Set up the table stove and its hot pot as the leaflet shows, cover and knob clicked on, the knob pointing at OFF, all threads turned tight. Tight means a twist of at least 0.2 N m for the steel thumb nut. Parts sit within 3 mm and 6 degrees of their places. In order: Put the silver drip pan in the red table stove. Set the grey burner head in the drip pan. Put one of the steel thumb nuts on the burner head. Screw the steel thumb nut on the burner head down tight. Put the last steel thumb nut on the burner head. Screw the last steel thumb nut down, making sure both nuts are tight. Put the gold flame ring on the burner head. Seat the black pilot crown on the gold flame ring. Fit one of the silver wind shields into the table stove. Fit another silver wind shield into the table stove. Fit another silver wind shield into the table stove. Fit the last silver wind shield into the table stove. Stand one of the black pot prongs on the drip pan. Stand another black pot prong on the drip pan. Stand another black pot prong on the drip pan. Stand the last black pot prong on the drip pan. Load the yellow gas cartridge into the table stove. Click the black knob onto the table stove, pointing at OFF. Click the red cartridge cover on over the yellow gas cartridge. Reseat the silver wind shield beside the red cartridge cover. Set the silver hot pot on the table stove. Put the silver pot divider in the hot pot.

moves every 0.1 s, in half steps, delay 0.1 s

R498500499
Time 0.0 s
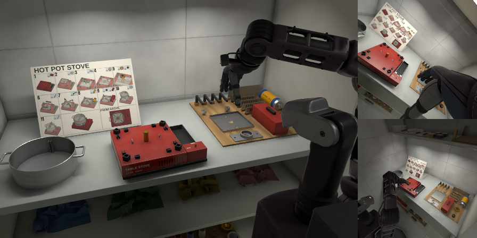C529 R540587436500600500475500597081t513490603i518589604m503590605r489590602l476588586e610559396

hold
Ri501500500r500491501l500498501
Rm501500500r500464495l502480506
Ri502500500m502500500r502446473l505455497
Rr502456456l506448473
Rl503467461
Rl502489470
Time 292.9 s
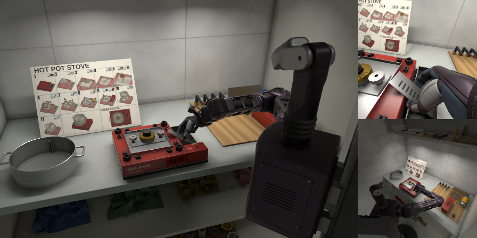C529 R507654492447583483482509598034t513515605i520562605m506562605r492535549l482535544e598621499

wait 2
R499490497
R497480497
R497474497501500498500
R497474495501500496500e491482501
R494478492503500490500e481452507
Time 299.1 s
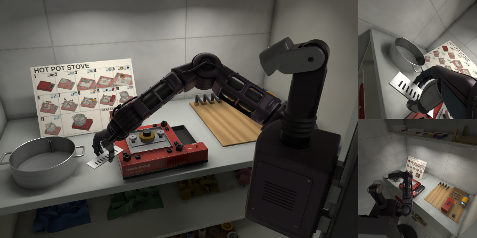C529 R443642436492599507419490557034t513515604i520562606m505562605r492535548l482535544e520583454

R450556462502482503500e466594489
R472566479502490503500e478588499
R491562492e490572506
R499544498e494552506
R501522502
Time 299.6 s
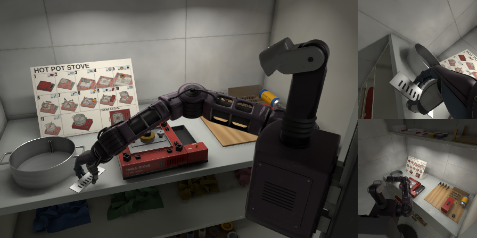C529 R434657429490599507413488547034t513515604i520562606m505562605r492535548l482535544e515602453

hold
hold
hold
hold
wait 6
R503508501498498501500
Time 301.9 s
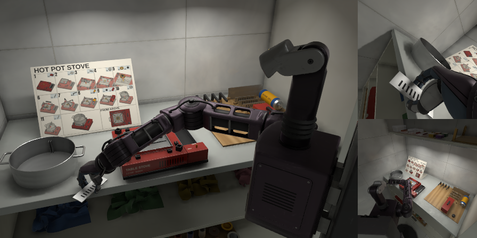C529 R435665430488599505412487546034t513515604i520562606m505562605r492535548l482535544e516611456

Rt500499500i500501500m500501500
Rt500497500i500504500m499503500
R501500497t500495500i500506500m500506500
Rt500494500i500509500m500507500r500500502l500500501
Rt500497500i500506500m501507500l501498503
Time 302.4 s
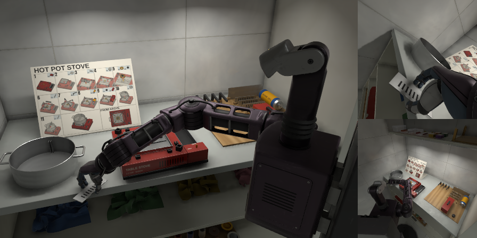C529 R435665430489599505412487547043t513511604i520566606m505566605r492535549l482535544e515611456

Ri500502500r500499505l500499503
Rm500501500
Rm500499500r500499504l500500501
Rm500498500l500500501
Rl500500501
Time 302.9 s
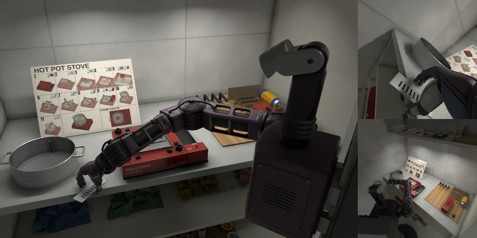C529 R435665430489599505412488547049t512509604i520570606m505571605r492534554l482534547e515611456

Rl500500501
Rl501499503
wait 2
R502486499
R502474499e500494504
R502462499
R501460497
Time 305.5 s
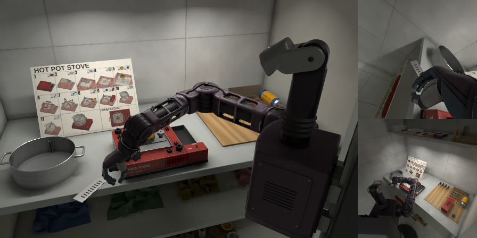C529 R462657428515599501402515491000t514538599i519548603m505548602r492534554l482533549e529604475

R571506487505444472500
R558506488507444473500r500500501
R549506488512444472500t500496501e494476490
R539506487515444473500e483460475
R531506487517446477500e479460468
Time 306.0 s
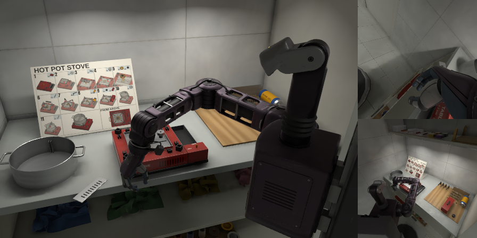C529 R476658426531593519420536452021t513522605i520556605m505556605r492534556l482533550e530603476

R523506487518446478500e476468463
R516506488520446482500e472460451
R512506489522444483500e471460445
R509506488524444486500e472462440
R507508489525444488500e476470442
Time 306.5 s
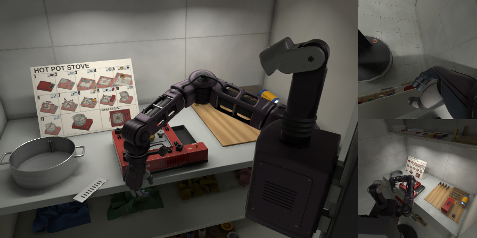C529 R481660424528580553463560429022t513522605i520556605m505556605r492534556l482533550e521591462

R508508491526446490500e477490451
R504506491526446492500e480516470
R498508489526444497500e481526474
R490508490528444500500e481516467
R482508492529446502500e484500461
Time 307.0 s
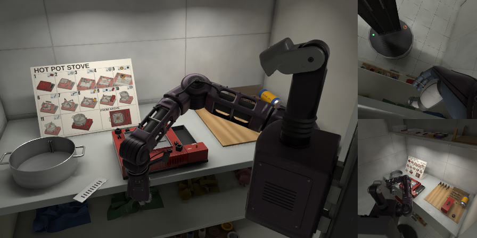C529 R480662423498563577501577437022t513522605i520556605m505556605r492534556l482533550e516593452

R473508493528446505500e485498458
R464508493527446507500e487506466
R452508493526446508500e488518475
R443508493525444511500e489524481
R434510494522444515500e492534493
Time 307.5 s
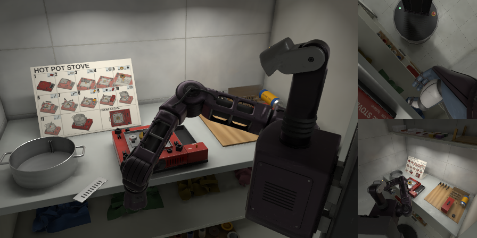C529 R470663422461545580520589460022t513522605i520556605m505556605r492534556l482533550e513594445

R430510494522444518500e494540501
R429510497520446519500e497546511
R432508498518448520500e501544518
R442506499513456518500e503542521
R453506499509464516500e506532522
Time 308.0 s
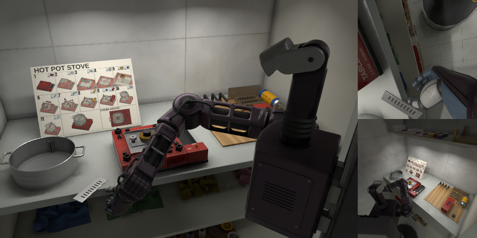C529 R449665420420521556518598488022t513522605i520556605m505556605r492534556l482533550e512606446

R468504500504474511500e505528520
R481502499502484508500e503520514
R492500498502492503500e501510506
hold
R500498500
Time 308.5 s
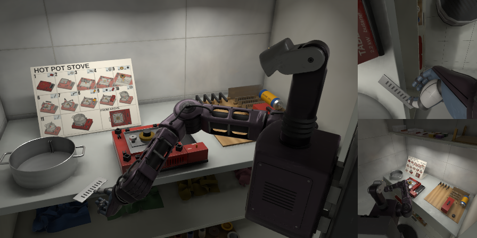C529 R444665420412515545513599493022t513522605i520556605m505556605r492534556l482533550e513611449

hold
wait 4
R492500502
R482502508499500503500
R473504513e503530505
R471504514501502502500e505542504
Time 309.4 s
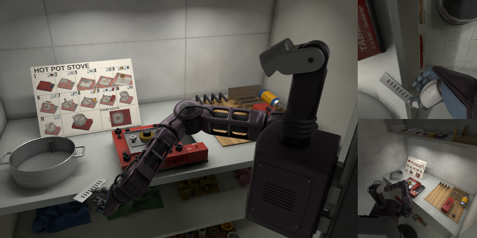C529 R440666422412514545512599493022t513522605i520556605m505556605r492534556l482533550e513613449

R476504514e502534499
R482502508e501520497
Re499512498
hold
hold
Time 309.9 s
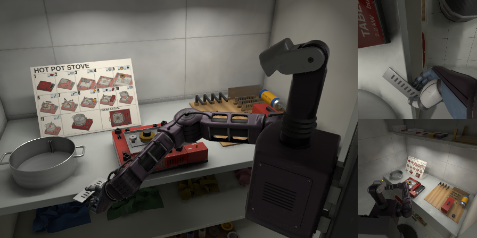C529 R436666424412514546512599493022t513522605i520556605m505556605r492534556l482533550e513618449

hold
Rt500506500i500494500m500496501
hold
Rt500506500i500494500m500495500
Rt500506500i500494500m500494500
Rt500505500i500494500m500494500
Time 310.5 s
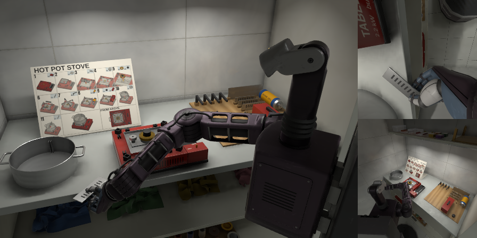C529 R436666424412514546512599493011t513528605i520550606m505552606r492534556l482533550e513618449

Rt500505500i500494500m500494500
Rt500506499i499494499m500494499
Rt500503499i499498499m500499499
Rt502517493i497491496m500493496r500500499l500500499
Rt504531482i496485492m499486491r500500497l500500498
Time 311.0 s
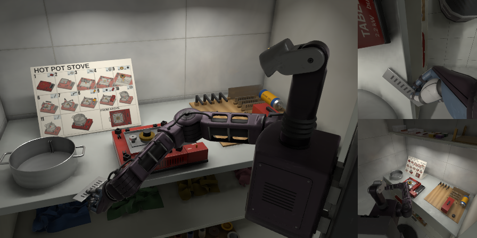C529 R436666424412514546512599493000t513533605i520545606m505546605r492534556l482533550e513618449

Rt506538473i495479488m498481487
Rt506536475l501500498
Ri494478488r500500498l501501498
Rr500500498
Rr500500498l500500498
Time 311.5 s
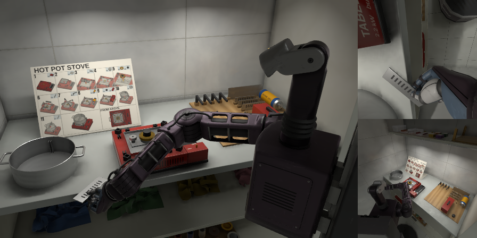C529 R436666424412514546512599493000t513536603i520545605m505545605r492534552l483533547e513618449

hold
Rm498481487r500500498l500500498
hold
hold
Rt506535476r500501498l500501498
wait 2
R502488499
R502476499r500501499l500501500e504500507
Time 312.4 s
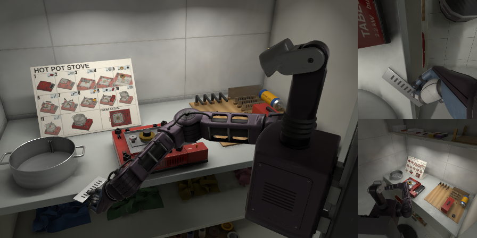C529 R436666424412514546512599493000t513536603i521545605m505545605r492534548l482535543e513618449

R502462499e501496506
R502456499e502492508
R502462499e501486506
R499474498
R499488498
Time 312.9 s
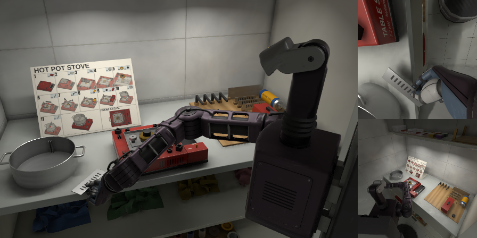C529 R436657424412514545512599493000t513536603i521545605m505545605r492535547l482535543e514615451

hold
R502498499
hold
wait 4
R502482499
R507462500499504498500
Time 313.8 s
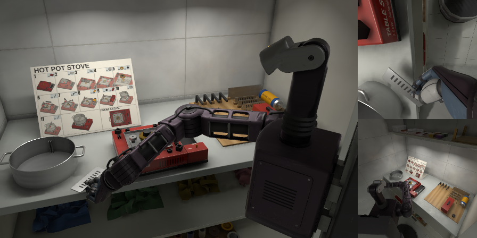C529 R436656424412514545512599493000t513536603i521545605m505545605r492535547l482535543e514615451

R525448507494516490500
R543444515489530481500
R559442522484542477500e508372486
R567442524479548475500e519370485
R568444526476552474500e525394488
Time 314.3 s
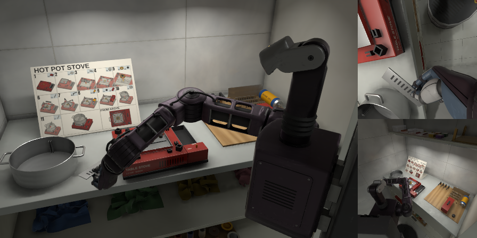C529 R444645427424526559521597484000t513536603i521545605m505545605r492535547l482535543e514598450

R563446529474552475500e526416492
R556452530472552479500e528432500
R549458529468550481500e528444505
R540462530468552484500e526456508
R534466531467552487500e523466512
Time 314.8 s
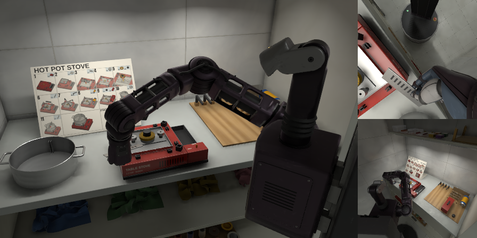C529 R462632436466557575523582448000t513536603i521545605m505545605r492535547l482535543e523574450

R526472533466550489500e522476518
R520476535466550494500e520486523
R514478533466550497500e520496530
R512482532467550498500e519502537
R508484534466550501500e521508545
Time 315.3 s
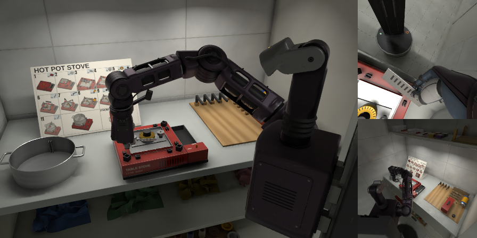C529 R468627444502579561498561421000t513536603i521545605m505545605r492535547l482535543e528571457

R505486536466550506500e526510550
R501490538468548509500t506534477i494478487r499501500e530512552
R498494540468548512500e531514554
R492498542469548513500e534516552
R486502545471550517500
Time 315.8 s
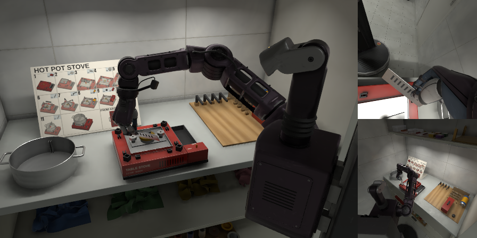C529 R469625454516594529457534416000t513536603i520545605m505545605r491536547l482536543e536574470

R479508547474550519500
R473512550475550521500e532536551
R467516551477548525500e529546550
R463518551479548528500e526546545
R460522551482548529500e527538535
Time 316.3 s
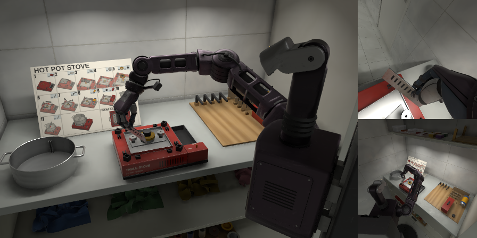C529 R463627465507600504424508436000t513536603i520545605m505545605r491536547l482536543e542581480

R462522547484544528500e522528527
R471528538488536523500
R480538525494526517500
R488536511499514510500
R496528500
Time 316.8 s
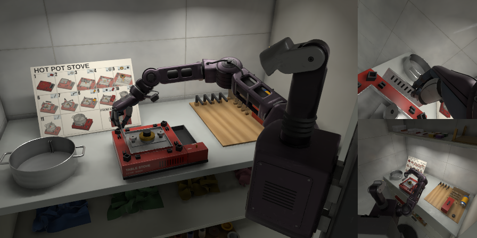C529 R454635476485598492407483467000t513536603i520545605m505545605r491536547l482536543e547589487

R498514497
hold
R501500497
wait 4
R501498495
hold
